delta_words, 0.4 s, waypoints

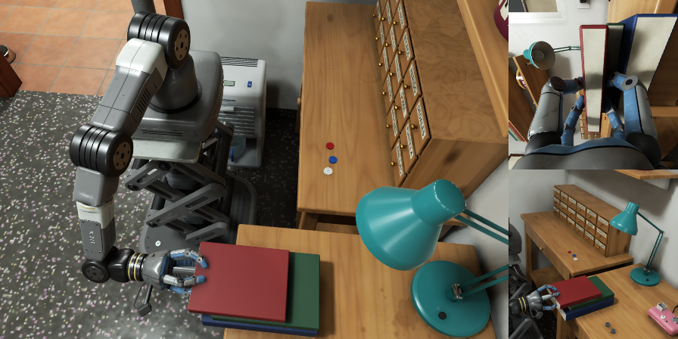R -112 802 261, 99 -2 -12, 10 71 70, 31, tips 0 -20 122, 24 0 122, 0 24 122, -21 0 121. Camera 883, 0 83 55, 100 0 0

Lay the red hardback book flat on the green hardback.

R down 1 away 1 tipaway 0 open 15t500489501i508500500m500509500r492500501
